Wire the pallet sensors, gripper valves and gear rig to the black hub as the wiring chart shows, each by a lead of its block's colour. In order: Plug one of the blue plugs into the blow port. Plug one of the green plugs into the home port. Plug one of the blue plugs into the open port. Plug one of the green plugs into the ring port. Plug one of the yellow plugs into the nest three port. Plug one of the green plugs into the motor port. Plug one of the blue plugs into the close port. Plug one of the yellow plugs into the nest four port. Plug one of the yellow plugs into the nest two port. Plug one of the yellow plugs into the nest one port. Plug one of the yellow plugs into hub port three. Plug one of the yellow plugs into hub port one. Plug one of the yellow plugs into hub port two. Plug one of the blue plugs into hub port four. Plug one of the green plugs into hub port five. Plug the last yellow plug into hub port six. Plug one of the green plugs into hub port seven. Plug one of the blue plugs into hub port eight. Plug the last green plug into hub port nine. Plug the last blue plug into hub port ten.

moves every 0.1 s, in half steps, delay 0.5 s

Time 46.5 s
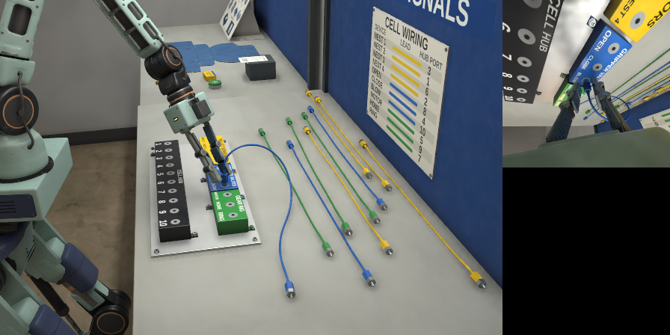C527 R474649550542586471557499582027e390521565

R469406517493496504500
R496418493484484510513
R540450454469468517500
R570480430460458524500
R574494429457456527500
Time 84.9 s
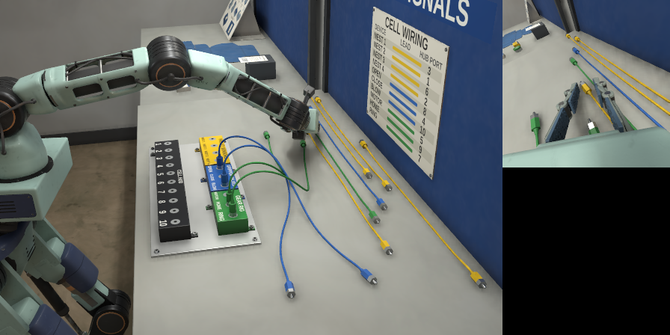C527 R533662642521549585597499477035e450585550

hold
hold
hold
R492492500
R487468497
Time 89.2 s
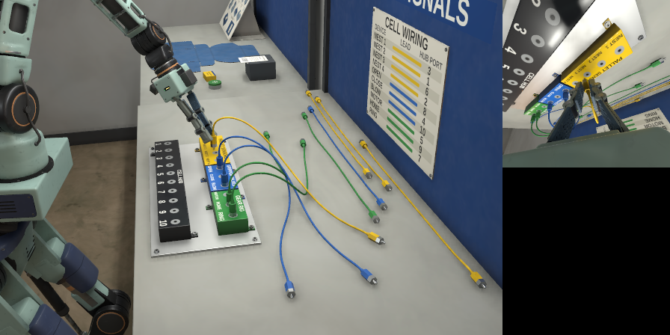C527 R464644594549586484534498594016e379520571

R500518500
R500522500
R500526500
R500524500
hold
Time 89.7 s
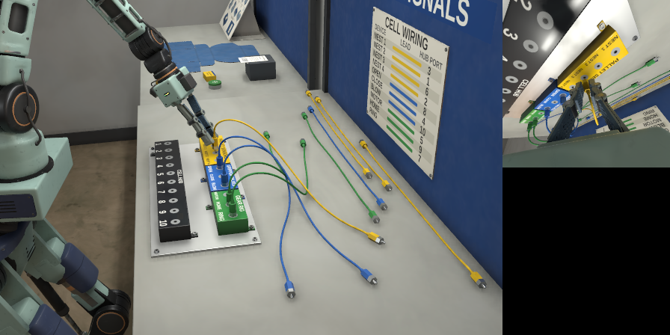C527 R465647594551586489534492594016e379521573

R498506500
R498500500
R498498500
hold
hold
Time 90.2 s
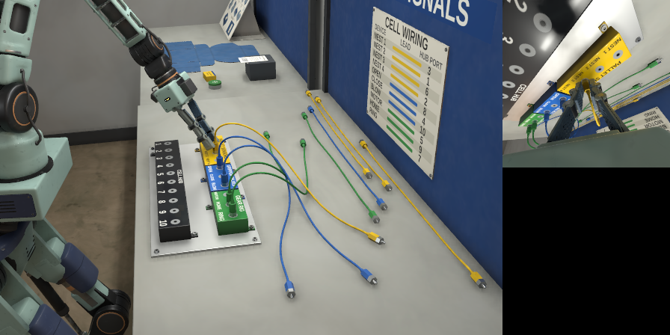C527 R465649594552585489534491594016e379522576

R498498500500500500511
hold
hold
hold
R496490501
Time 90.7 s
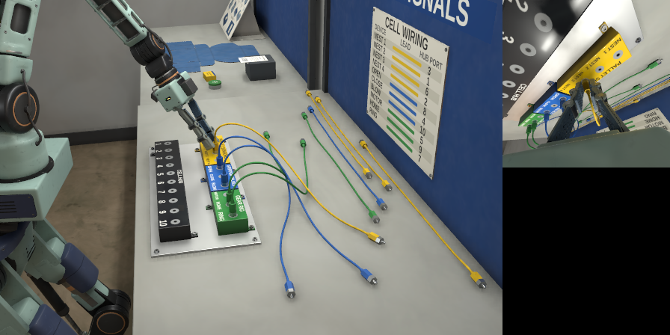C527 R465649594551586489534492594016e380522575

R484472504
R470450505
R461432509
R462418505498498500500
R470410495494494501500
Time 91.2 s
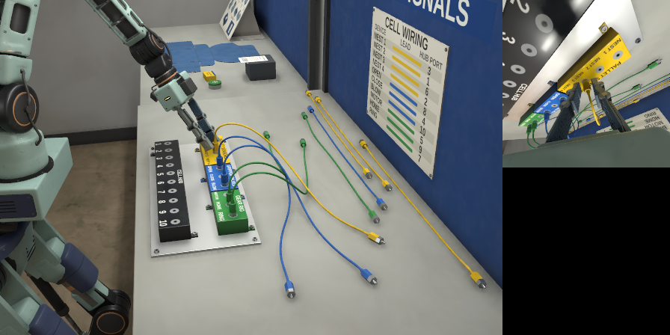C527 R464649594551586489534492594027e379521574

R506422474484486502513
R558456449472474502500
R594482437462464505500
R603496433454458507500
R601500431451454509500
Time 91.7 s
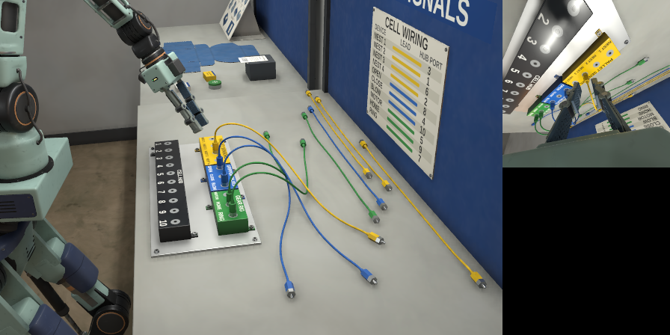C527 R455629595551585490532493595027e371514555

R598502436449452512500
R593500439449452512500
R587500443448454514500
R586500445448454516500
R584500446449454518500
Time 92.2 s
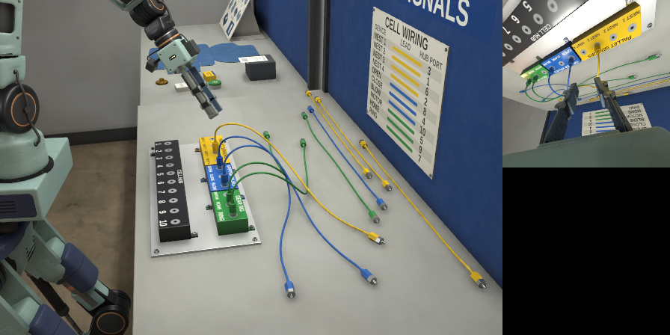C527 R477623579552583477498528596040e378516558

R580500446449456520500
R580500448448456522500
R582500448446458525500
R582500446447458527500
R584500446449460528500
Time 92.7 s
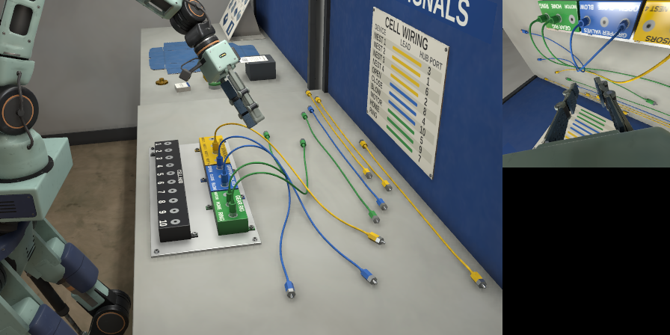C527 R499623565552577463458561568040e394523566

R583500444450462530500
R587504443450464532500
R589512442449464535500
R589532442449464535500
R586556445451468536500
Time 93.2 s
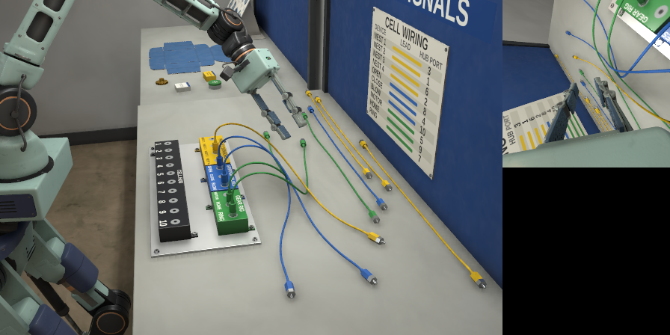C527 R520623550552568448426566512040e411533569

R575578452457472535500
R561590461462476529500
R545584471472482521500
R532574480482488512500
R519550492493492504500
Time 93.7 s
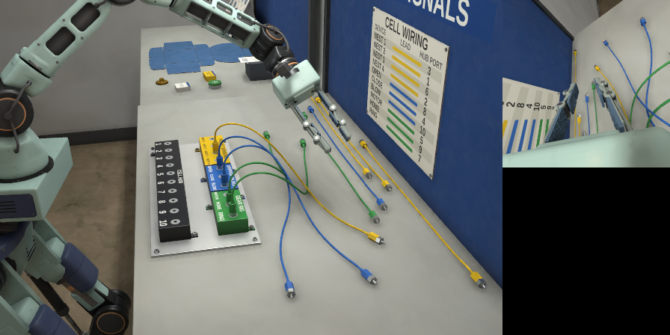C527 R544627535550557435414532461040e432553566

R508524498498496500500
hold
hold
hold
R500500500
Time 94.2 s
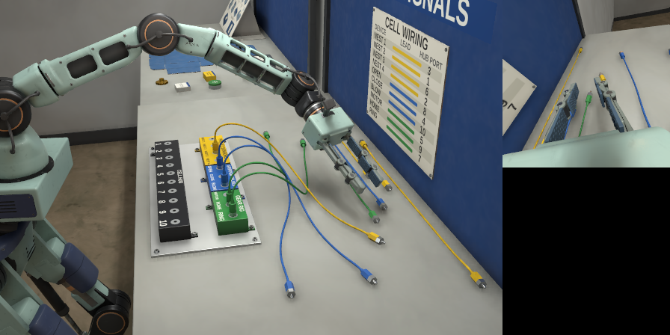C527 R557649526549550429418500443040e444576565

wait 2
R508520500500502500495
R517540502
R515554501500502500500
R506548501
R500538500
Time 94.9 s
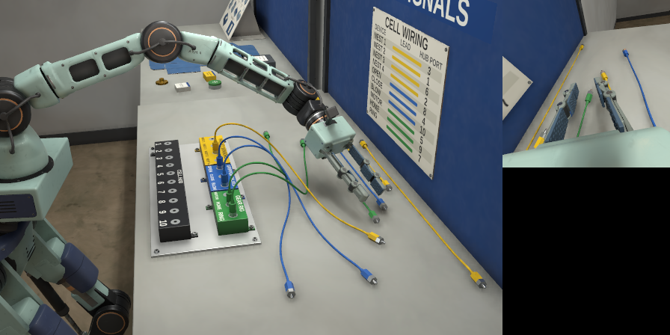C527 R558650526550550429418500443040e444577565

R500528500
R500516502
hold
R500504500
R500504500500500502465
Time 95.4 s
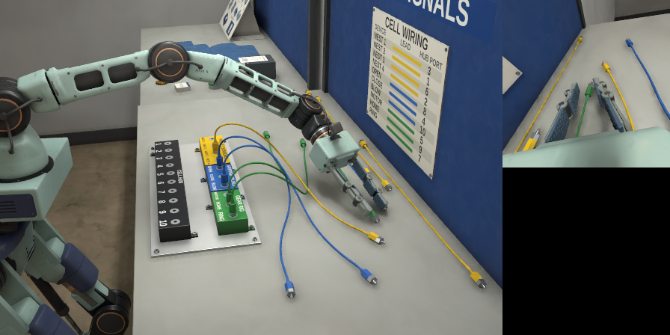C527 R560662526549550428417500444035e447589564

hold
hold
hold
hold
hold
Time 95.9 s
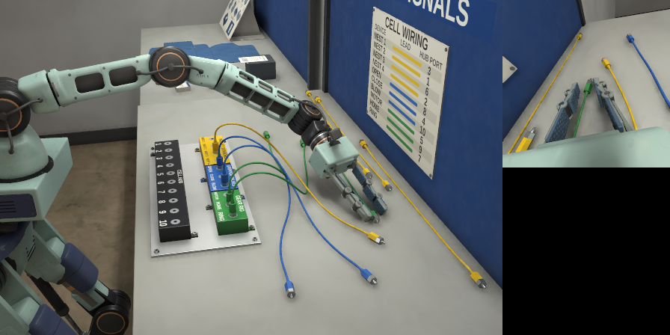C527 R560663527549550428417500444028e448591564

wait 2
R499484496
R499460494
R502428489503500497500
R500412484509502496500
R502398473521506491500
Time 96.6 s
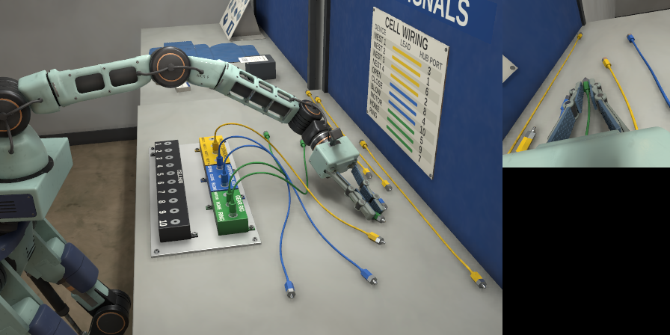C527 R560663527549550428417500444015e448591564

R503392462533508484500
R505400443544512479500
R498418429551514480500
R465452436557518481500
R425480462559520482500
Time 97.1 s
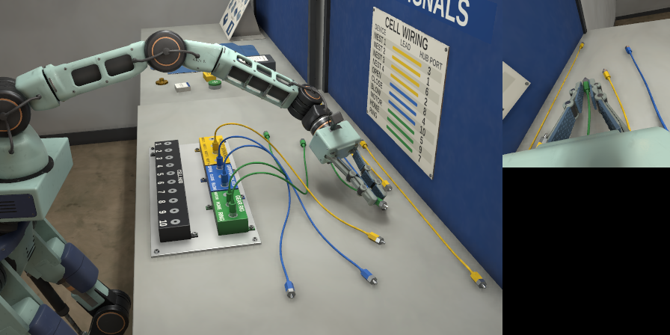C527 R560645523549553431417507445015e445574560

R401492497562524483500
R392494523563526487500
R389496536566528493500
R392496538565528497500
R393496535564530503500
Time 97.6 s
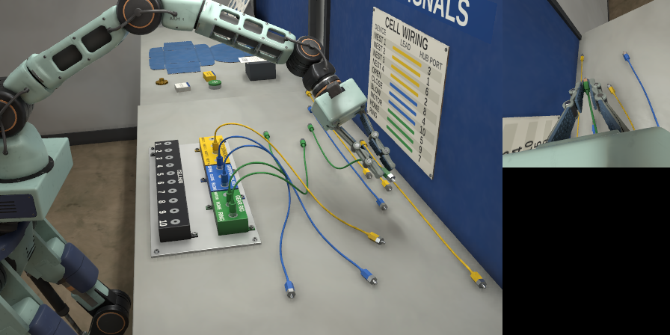C527 R556627508553570451415541467015e433546541

R390496538565532507500
R386496539564532510500
R384496541560530513500
R384494541557528515500
R384494541554526518500
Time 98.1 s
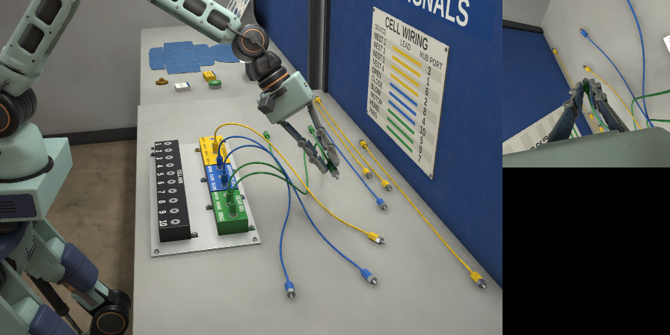C527 R524625515552584487419554524015e410525528

R384496539546522520500
R386502539539518518500
R399526532527512512500
R421552523514504507500
R464572513505500505500
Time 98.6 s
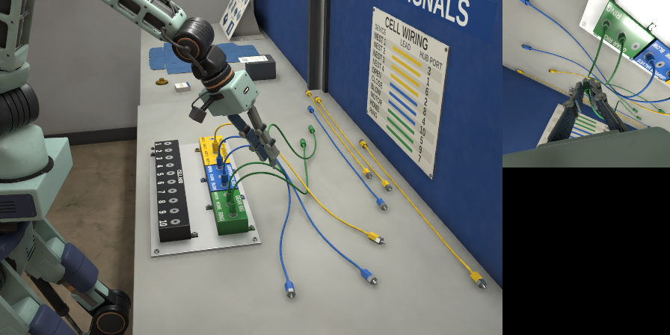C527 R496624524546587517428525565015e387516521

R499578506
R520564506
R524538505
R515518505
hold
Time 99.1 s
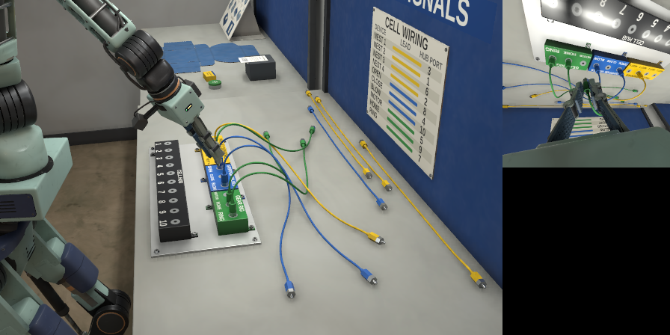C527 R470633532540586532436501577015e379514523

R502500500
hold
hold
hold
hold
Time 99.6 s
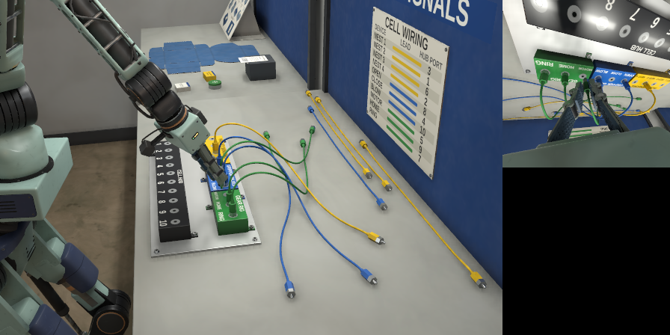C527 R474643533539586533436500577015e389517515

R509504502
R515508503
R513512501502500500500
R506510499
R504508499
R502510500
R500514500
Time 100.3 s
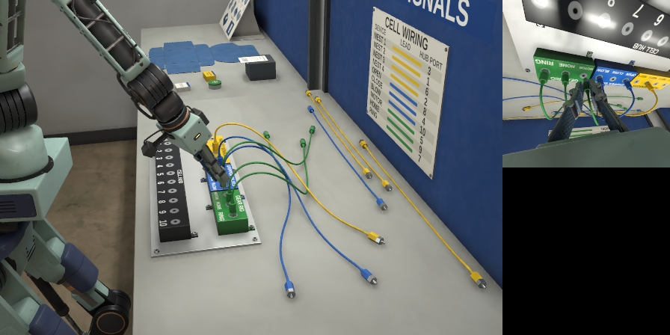C527 R476645533539586533436500577015e390518514

R500518500
R500522500
R500526500
R500524500
hold
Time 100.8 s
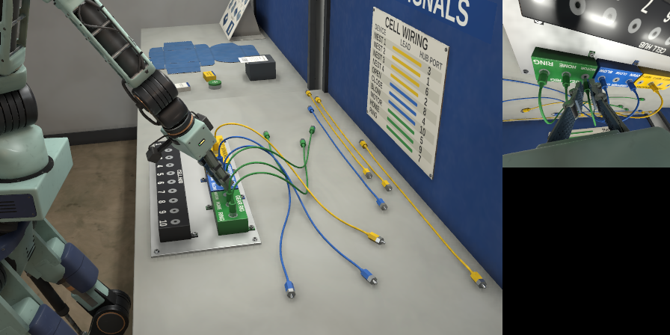C527 R477647533539586533436500577015e393520511

R500506500
R500500500
R500498500
R500496500
hold
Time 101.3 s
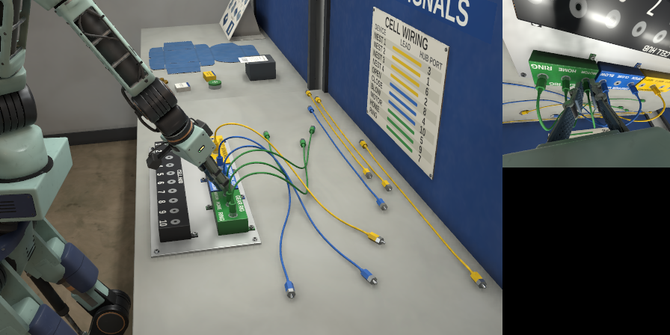C527 R477650533540585534436500577015e394522507

hold
hold
R500496500500500500511
hold
hold
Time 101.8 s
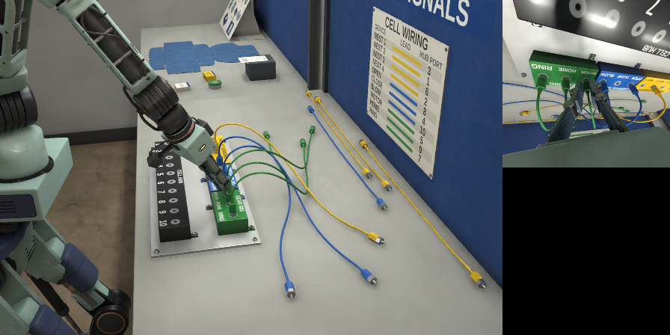C527 R477650533539586533436500577015e394521509

hold
R495494497
R488478491
R479458482
R472442476
R467430473
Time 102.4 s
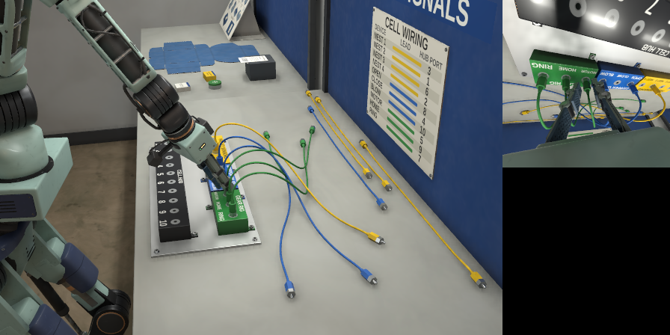C527 R477649533539586533436500577027e394521510

R464422469
R466426469
R471436474
R481458482
R492482492
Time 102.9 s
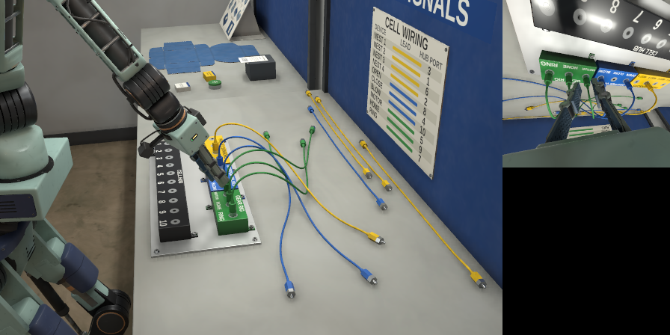C527 R472639529540586533436500577027e382515519

hold
hold
hold
B504501500
B516502500
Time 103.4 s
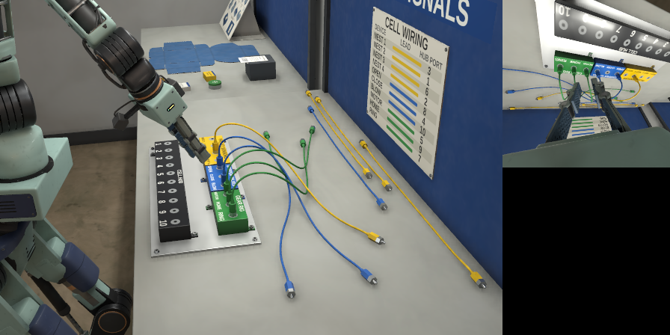C527 R464623523540586533436500577027e372512530

B532504500
B545506501
B550507501
B547506500
B536505500
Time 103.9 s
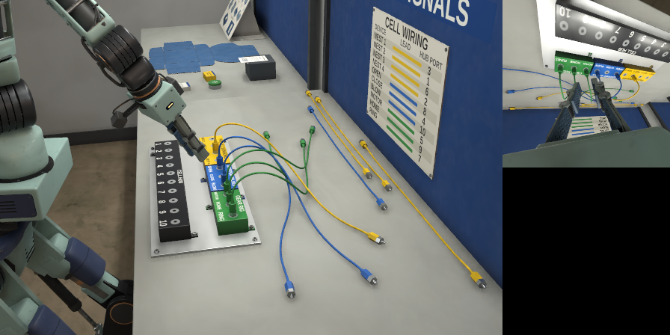C527 R465623523540586533436500577027e374512530

B520503500
hold
hold
hold
hold
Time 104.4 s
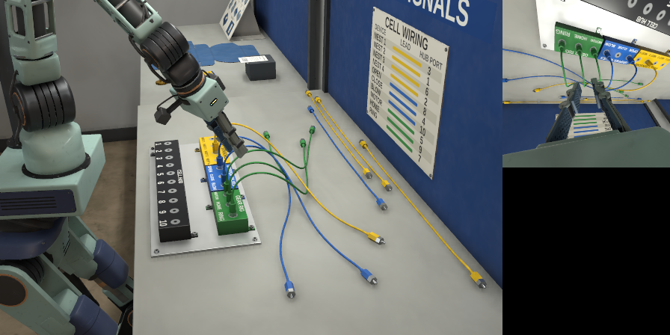C527 R489623528539586533436500577027e398512534

hold
hold
R528502504489496496513
R558502509474490494500
R581506514459482493500
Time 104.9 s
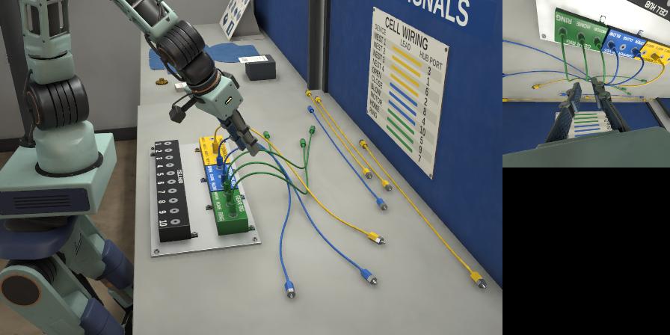C527 R492623528539586533436500576027e399512534

R590506514449476491500
R585504513446476490500
R577504513447476492500
R571506512448476496500
R575510511443474501500
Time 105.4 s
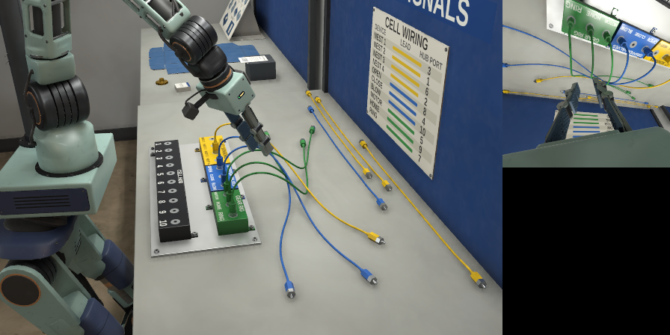C527 R502624530540589521430515570040e403513532

R576512511439474504500
R578514509436474507500
R578516509433474511500
R578520509432476518500
R580526510433478522500
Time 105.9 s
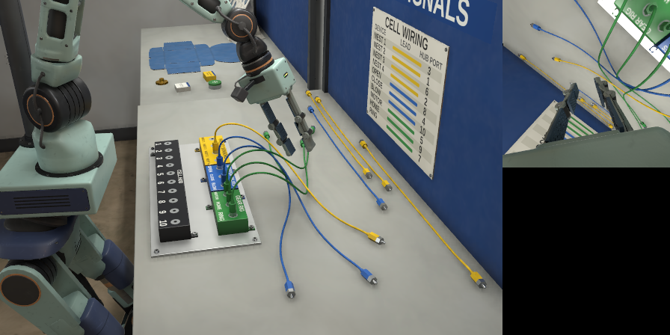C527 R525626534542589482417545531040e420517534

R580534510436480525500
R580544510437480529500
R578560511440484532500
R570568510448488531500
R549566507465494518500
